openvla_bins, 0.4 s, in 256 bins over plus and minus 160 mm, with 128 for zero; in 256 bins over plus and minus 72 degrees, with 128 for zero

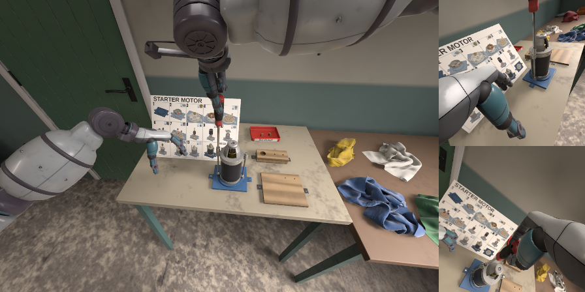R -5 -129 486, 13 68 72, 15 -73 66, 13, tips 14 35 153, 24 80 155, 9 56 79. L -197 56 647, 23 83 50, -65 51 -55, 111, tips 21 8 153, 34 -123 155, 9 -124 154. Base. Camera 610, 0 -73 -69

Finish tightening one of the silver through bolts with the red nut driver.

128 130 130 128 128 128 1 128 128 128 128 128 128 128 128 128 128 128 128 128 128 128 238 128 128 128 128 128 128 128 128 128 128 128 128
